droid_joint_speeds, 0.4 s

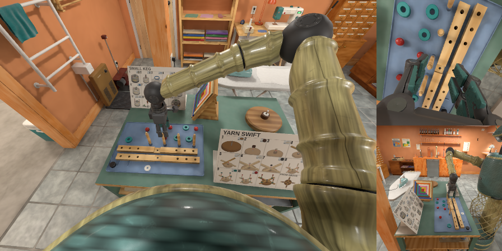R joints 109 10 66 110 101 65 1, 572 156 989, 0 -1 -100, -100 -5 0, 52. Torso joints 720. Base. Head 3 50. Camera 127 5 1564, 64 4 -77, 6 -100 0

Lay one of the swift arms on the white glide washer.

[-0.20, -0.29, -0.08, -0.15, -0.18, -0.12, 0.30, 0.54, 0.003, 0.000, 0.000, 0.000, 0.00, 0.00]
